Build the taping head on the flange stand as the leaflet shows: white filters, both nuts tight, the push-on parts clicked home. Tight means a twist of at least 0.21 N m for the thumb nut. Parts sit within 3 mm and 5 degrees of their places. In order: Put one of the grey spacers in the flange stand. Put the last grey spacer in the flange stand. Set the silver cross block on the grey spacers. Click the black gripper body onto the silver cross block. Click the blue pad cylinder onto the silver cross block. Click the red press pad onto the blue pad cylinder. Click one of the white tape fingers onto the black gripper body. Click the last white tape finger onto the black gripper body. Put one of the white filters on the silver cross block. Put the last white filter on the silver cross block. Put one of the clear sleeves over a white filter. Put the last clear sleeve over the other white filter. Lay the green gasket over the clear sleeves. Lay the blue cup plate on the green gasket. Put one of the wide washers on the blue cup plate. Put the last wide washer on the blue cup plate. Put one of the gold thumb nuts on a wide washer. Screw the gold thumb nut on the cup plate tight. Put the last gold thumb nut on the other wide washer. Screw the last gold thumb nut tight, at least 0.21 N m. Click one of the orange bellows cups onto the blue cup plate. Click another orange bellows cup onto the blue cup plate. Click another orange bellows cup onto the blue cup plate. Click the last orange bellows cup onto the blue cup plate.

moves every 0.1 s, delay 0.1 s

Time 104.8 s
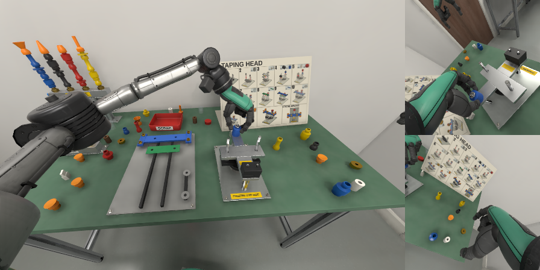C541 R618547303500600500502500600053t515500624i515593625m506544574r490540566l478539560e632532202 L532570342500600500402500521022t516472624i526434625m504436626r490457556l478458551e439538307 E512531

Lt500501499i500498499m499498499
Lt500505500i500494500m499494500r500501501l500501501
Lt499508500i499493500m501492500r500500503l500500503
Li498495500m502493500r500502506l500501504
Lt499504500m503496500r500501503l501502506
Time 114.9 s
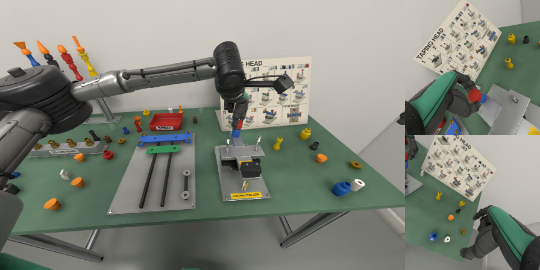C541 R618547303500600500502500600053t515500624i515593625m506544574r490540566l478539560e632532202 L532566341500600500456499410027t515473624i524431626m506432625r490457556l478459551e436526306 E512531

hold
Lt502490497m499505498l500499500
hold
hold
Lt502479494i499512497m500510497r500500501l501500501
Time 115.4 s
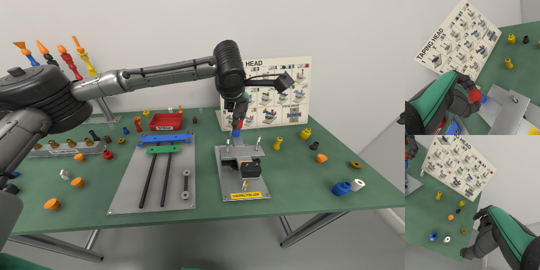C541 R618547303500600500502500600053t515500624i515593625m506544574r490540566l478539560e632532202 L532566341499600500456499410027t516473624i523431626m505432624r490457556l478458551e436526306 E512531

L500500499t503466487i498518494m500516494
L500501499t504462483i498520493m500517492
L500502500t504462483i497521493m500518492
L500503500t505462483i497521493r500500499l500500499
hold
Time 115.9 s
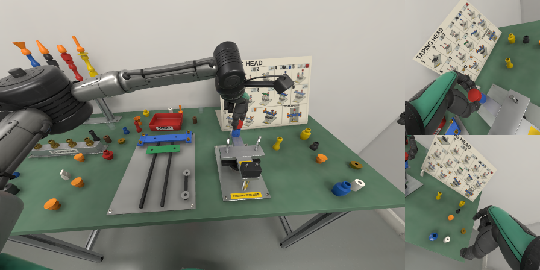C541 R618547303500600500502500600053t515500624i515593625m506544574r490540566l478539560e632532202 L532566341500600500456500410023t514471624i524432625m506434624r490457557l478458552e436526306 E512531

L500502499t504470489i498517495m500513495r500499499
Lt504470488
Lt505466486i497519494m499515494
L500502499t506463483i496521493m499517493
hold
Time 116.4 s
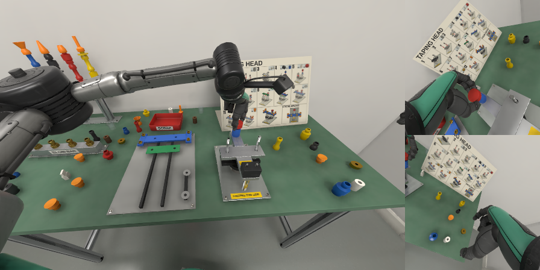C541 R618547303500600500502500600053t515500624i515593625m506544574r490540566l478539560e632532202 L532567341500600500456500410023t514471624i524432625m505434624r490457556l478458551e436527306 E512531

Li497521493
hold
L500503500
hold
L500504499
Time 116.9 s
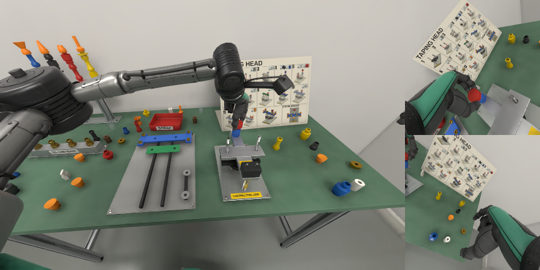C541 R618547303500600500502500600053t515500624i515593625m506544574r490540566l478539560e632532202 L532567341500600500456500410022t514471624i524432625m505434624r490457556l478458551e436527306 E512531

L500506499
L500507500
L500509500
hold
hold
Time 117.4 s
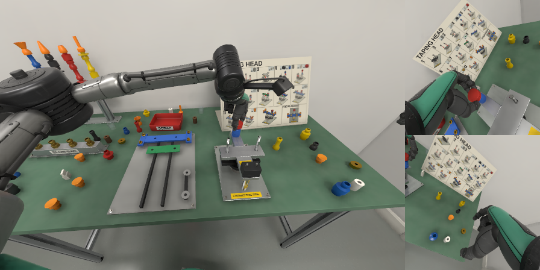C541 R618547303500600500502500600053t515500624i515593625m506544574r490540566l478539560e632533202 L532567342500600500456501410022t514471624i524432625m505434624r490457556l478458551e436527306 E512531

L500508499
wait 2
L500506499
L500504499
L500501499
L500499499
L500498499
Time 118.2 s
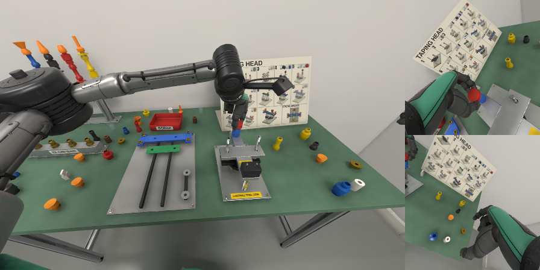C541 R618547303500600500502500600053t515500624i515593625m506544574r490540566l478539560e632532202 L532567341500600500456500410022t514471624i524432625m505434624r490457556l478458551e436527306 E512531

L500498499
Lt505471489i497518495m501513495r500500499
Lt505474491i497516495m501511496
Lt505473490m500512495
Lt502487496i499508498m500506498
L500500500t499500500i501500500m499500500r500500501
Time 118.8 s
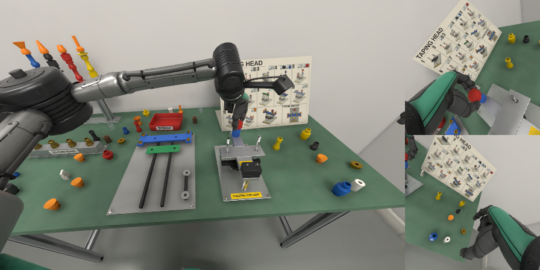C541 R618547303500600500502500600053t515500624i515593625m506544574r490540566l478539560e632532202 L532567341500600500456500410023t515472624i524432625m505434624r490457555l478458551e436527306 E512531

Lt500501500i500499500m500499500
Lt500501500i500498500m500498500
Lt500501500i500498500m500498500
L500499500t500502500i500497500m500497500
Lt500510500i500492500m500491500r500502503l500501501
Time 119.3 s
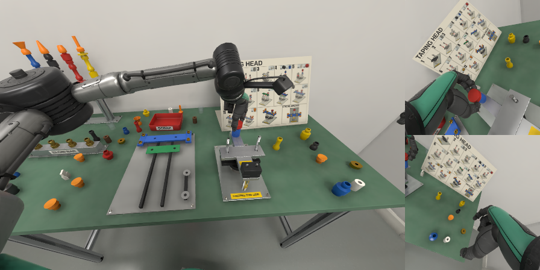C541 R618547303500600500502500600053t515500624i515593625m506544574r490540566l478539560e632532202 L532567341500600500456499410030t515475624i525429625m505431625r490457556l478458551e436527306 E512531

Lt500509500i499494500m501492500r500501503l501502505
Lt500506500i499497500m501495500r500502506l500502504
Ll501502504
Ll501501505
Lr500500502l501500504
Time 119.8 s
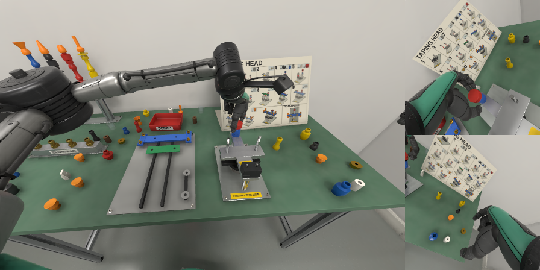C541 R618547303500600500502500600053t515500624i515593625m506544574r490540566l478539560e632532202 L532566341500600500456499410044t514483624i524423625m506423625r490459563l479461557e436527306 E512531

Lr500500502
L500495500r500500502
L500488500r500500502
L500480500
L500474500
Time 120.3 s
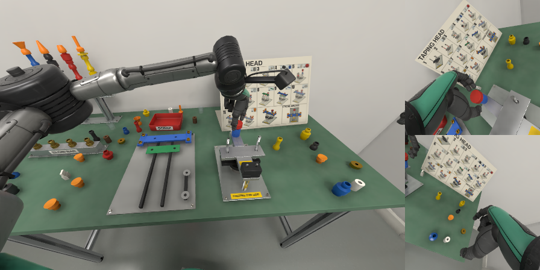C541 R618547303500600500502500600053t515500624i515593625m506544574r490540566l478539560e632532202 L532561341500600500456499410044t514483624i524424625m506423625r490459566l479461559e437525306 E512531

L499474500
L499479500e501489498
L500487500e500490498
L500493500e499496499
hold
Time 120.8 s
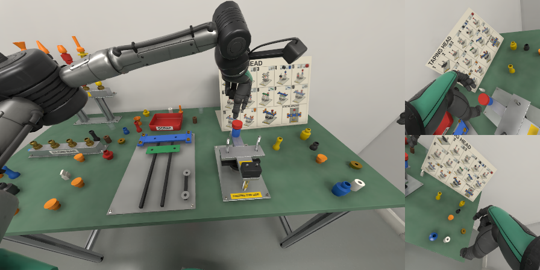C541 R618547303500600500502500600053t515500624i515593625m506544574r490540566l478539560e632532202 L532553341500600500456499410044t514483624i524424625m506423625r490459566l479461559e437521305 E512531

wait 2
Lt501501500i500498500m500501500
Lt500508501i498490501m499512494
Lt500518501i495480501m499528477
Lt500525499i494476499m500528462
Lt501522498i494481497m500519460
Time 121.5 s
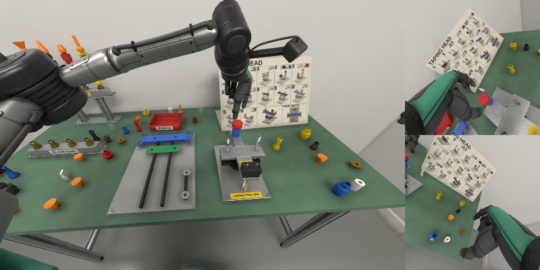C541 R618547303500600500502500600053t515500624i515593625m506544574r490540566l478539560e632532202 L532553341500600500456499410057t515499625i520404627m505450602r490459566l479461559e437521305 E512531

Li498490497m500505475
Li497497499m501503491
Lm501501495
hold
Lt500497501
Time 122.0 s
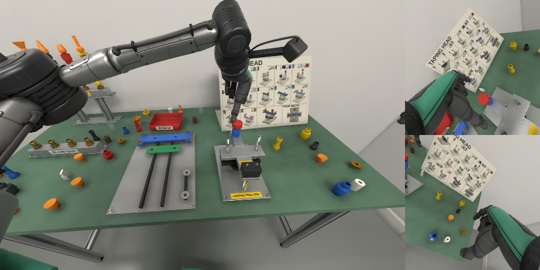C541 R618547303500600500502500600053t515500624i515593625m506544574r490540566l478539560e632532202 L532553341500600500456499410071t516512623i515395624m506456576r490459566l479461559e437521305 E512531

L493498499500499500500t499489501i500505501
L482495497500497500500t499484501i500511501
L468496494500494500500i500516501
L454501492500492500500t500489500i500513501
L446505491500491500500t500488500i500513500e455505484
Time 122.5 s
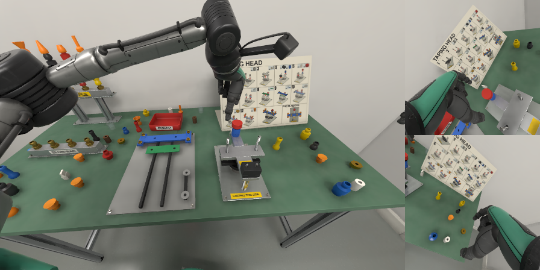C541 R618547303500600500502500600053t515500624i515593625m506544574r490540566l478539560e632532202 L522552340500600500461500408049t515496624i515409625m507456575r490459566l479461559e427522302 E512531

L444508491500490500500t500486500i500512500e452504479
L444509490499490500500t500495500i500511500
L444511490499490501500t500497500i500505500
L444511491499490501500t500498500i500503500
L444512491499490501500
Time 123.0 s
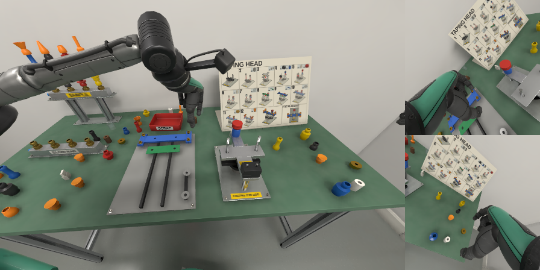C541 R618547303500600500502500600053t515500624i515593625m506544574r490540566l478539560e632532202 L493557335501600500478500402030t515485624i515424626m507456575r490459566l479461559e403526289 E512531

L444512490500490501500t501500500i500502500
L444512490500491501500t501495499i501507499m500500498r500500499
L444513490499491501500t500499500i501500500m499500500r500501500
L445513491499490501500i500498500
L445513491500490501500m500500501
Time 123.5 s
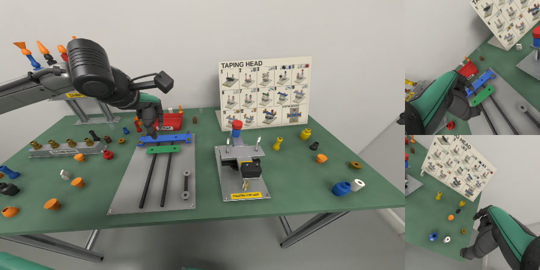C541 R618547303500600500502500600053t515500624i515593625m506544574r490540566l478539560e632532202 L464563330501600500495500400024t515481624i516427625m506457574r490460565l479461559e385533266 E512531

L445513491500490500500
L445513490500490500500
L446513490499490501500e489510449
L446514491499490501500e494510451
L446514492500490500500e498509451
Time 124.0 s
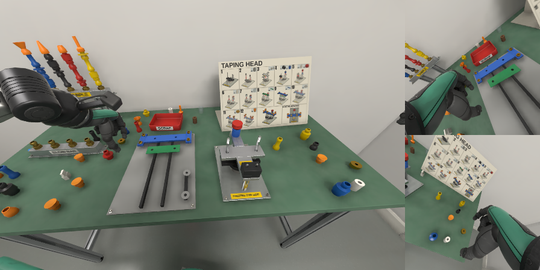C541 R618547303500600500502500600053t515500624i515593625m506544574r490540566l478539560e632532202 L435570325500600500513500401027t515482624i515424625m506456574r490460566l479461559e378537238 E512531

L445514491500490500500e502508455
L445515490500491501500
L446514491500491501500
L446516491500490501500
L447516491500490500500e507503472
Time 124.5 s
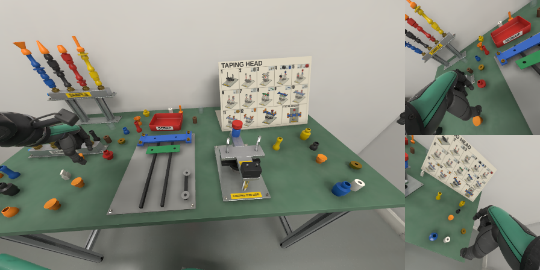C541 R618547303500600500502500600053t515500624i515593625m506544574r490540566l478539560e632532202 L406578320500600500530500405027t515482624i515424625m506456574r490460566l479461559e380540217 E512531

L449517491500491500500e507503478
L457516493500492500500e505502485
L469515494500494501500e504502491
L483509497500496501500e502501495
L494504499e500500498
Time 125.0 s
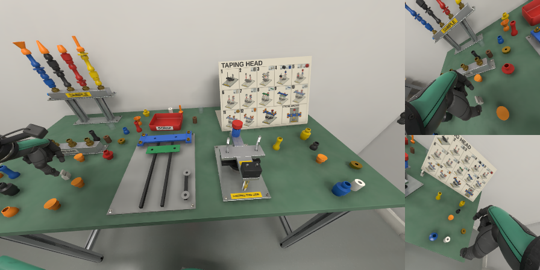C541 R618546302500600500502500600053t515500624i515593625m506544574r490540566l478539560e632533202 L384586316500600500543500410027t515482624i515424625m506456574r490460566l479461559e383540209 E512531

hold
L500499500
hold
hold
hold
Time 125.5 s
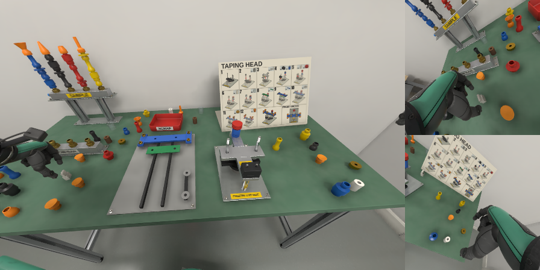C541 R618547303500600500502500600053t515500624i515593625m506544574r490540566l478539560e632533202 L384588317500600500544500410027t515482624i515424625m506456574r490460566l479461559e382541210 E512531

hold
L500499500
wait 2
L500501501
L500506500500501500500
L500511499
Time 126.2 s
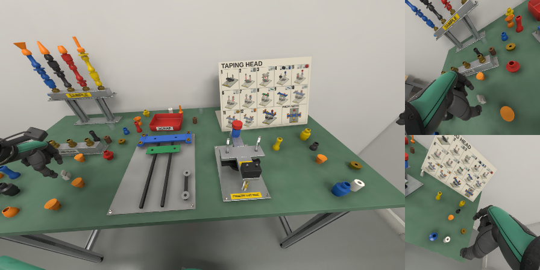C541 R618547303500600500502500600053t515500624i515593625m506544574r490540566l478539560e632532202 L384588317500600500544500410027t515482624i515424625m506456574r490460566l479461559e382541210 E512531

L499514499500501500500
L499514500
L500513500
L500511500
L500507500
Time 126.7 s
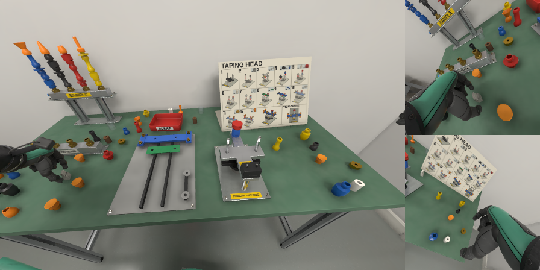C541 R618547303500600500502500600053t515500624i515593625m506544574r490540566l478539560e632532202 L383596317500600499543499410027t515482624i515424625m506456574r490460566l479461559e382540210 E512531

hold
hold
hold
L500500499500503500500t500494500i500505500
L499501499500505500500
Lt500494500i500505500
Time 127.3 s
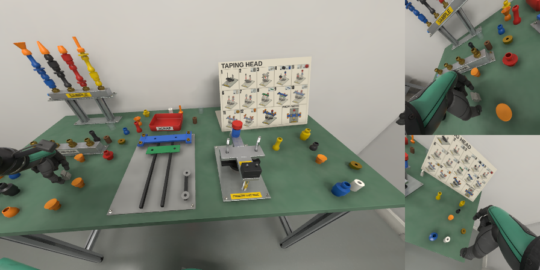C541 R618547303500600500502500600053t515500624i515593625m506544574r490540566l478539560e632532202 L383596317500600500540500408021t515478624i515428625m506456574r490460566l479461559e382540209 E512531

Lt500495500i500505500
Lt500496500i500505500
Lt500496500i500505500
Lt500495500i500505500
Lt500495500i500505500
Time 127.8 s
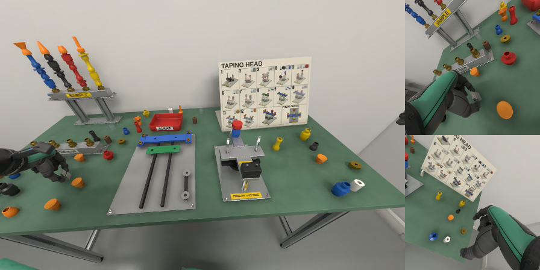C541 R618547303500600500502500600053t515500624i515593625m506544574r490540566l478539560e632532202 L383597317500600500539500408012t515473625i515434625m506457574r490460566l479461559e382540209 E512531

Lt500495500i500505500
Lt500495500i500505500
Lt500493498i501507498m500500499
Lt502480492i504520492m500500497r500499498l500500498
Lt504469486i506531485r500500497
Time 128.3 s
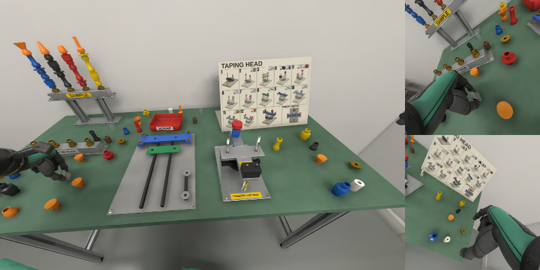C541 R618547303500600500502500600053t515500624i515593625m506544574r490540566l478539560e632532202 L383596317500600500539500408006t515468624i516438625m506456573r490460565l479461559e382540209 E512531

Lt504467484i506532483m500500497l501500497
Lt504467485i505532484m500500497r500500497
Lm500500497r500500497l501499498
Lm500500497l500500498
Lm500500497r500500497l500500498
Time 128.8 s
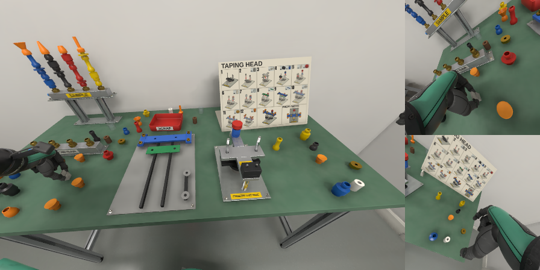C541 R618547303500600500502500600053t515500624i515593625m506544574r490540566l478539560e632532202 L383597317500600500539500408005t514467624i516439625m507456568r490460561l479460555e382540209 E512531

hold
L500500499t505467485m500500497r500499497l500499498
hold
Lm500500497l500499498
hold
Lm500499498r499499499l500499499
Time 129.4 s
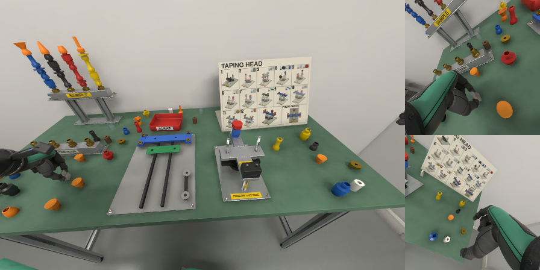C541 R618547303500600500502500600053t515500624i515593625m506544574r490540566l478539560e632532202 L383597316500600500539500408005t515467624i516439625m507456564r491459557l479459552e382540209 E512531

L501493500
L501481500500501500500e501503498
L507469502500502500500r500498499e500503500
L517460504500502500500e498501507
L529458506500503500500e495498511
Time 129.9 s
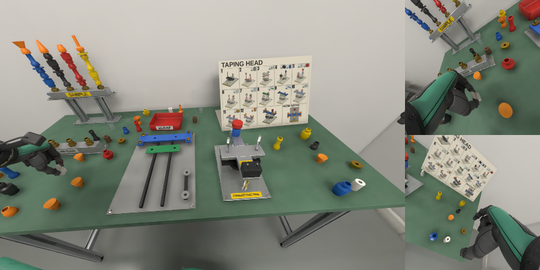C541 R618547303500600500502500600053t515500624i515593625m506544574r490540566l478539560e632532202 L388582317500600500537500407005t515467624i516439625m507455563r490457556l478458551e382540209 E512531

L539462507500503500500e493498518
L546468507500503500500e493496526
L550475507500504500500e493496530
L553480506500504499500e494497534
L554481505500503499500e494496538
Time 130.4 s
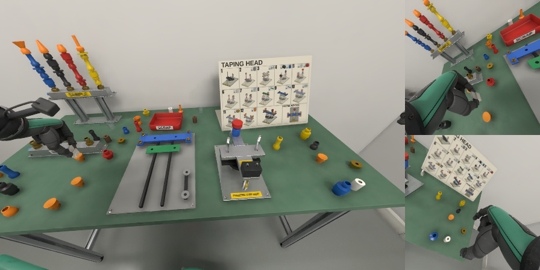C541 R618547303500600500502500600053t515500624i515593625m506544574r490540566l478539560e632532202 L411568320500600501531501405005t515467624i516439625m507455563r490457556l478458551e379539222 E512531

L554485502500503500500
L555487501500504500500
L555489501500504500500t506467485
L556490500500504499500
L556491498500503499500
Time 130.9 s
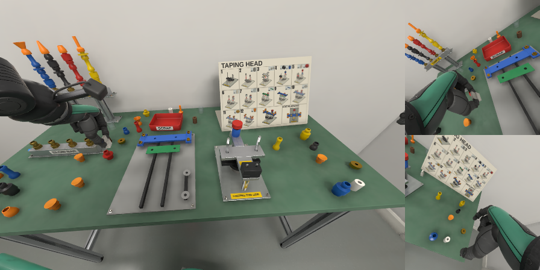C541 R618547303500600500502500600053t515500624i515593625m506544574r490540566l478539560e632532202 L440562321500600501525501403005t515467624i516439625m507455563r490457556l478458551e379535247 E512531

L556492496500503500500
L556493495500504500500
L556493495500504499500e530486557
L557494494499504499500
L556494492500504500500
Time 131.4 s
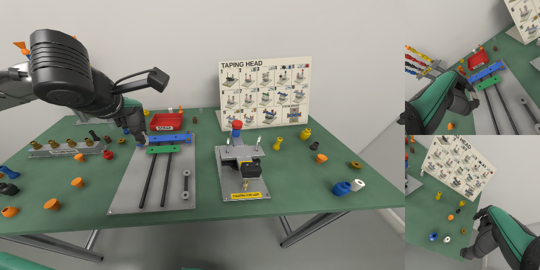C541 R618547303500600500502500600053t515500624i515593625m506544574r490540566l478539560e632532202 L470558318500600500519500402005t516467624i516439625m507455563r490457556l478458551e392529277 E512531

L556496490500504500500
L557496489500504499500e546476538
Re500500500 L557497487500504499500e548464528
L555496486500503499500e549461520
L554498484500503500500e552468517
